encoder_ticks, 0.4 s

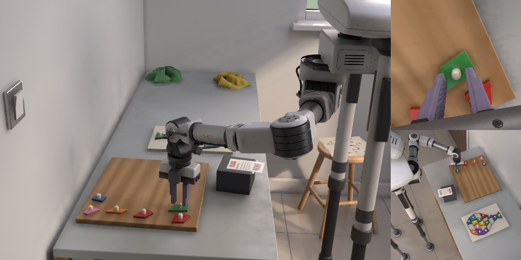R joints -74 93 103 119 94 77 66, 645 113 48, 0 0 -100, -93 36 0, 26. Torso joints 614. Base. Camera 579 1520 851, 2 -92 -38, -100 -2 2
1207,3102,3221,3399,3116,2927,2803,26,614,0,0,2048

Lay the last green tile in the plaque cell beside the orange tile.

1210,3093,3236,3394,3131,2918,2802,6,614,0,0,2048
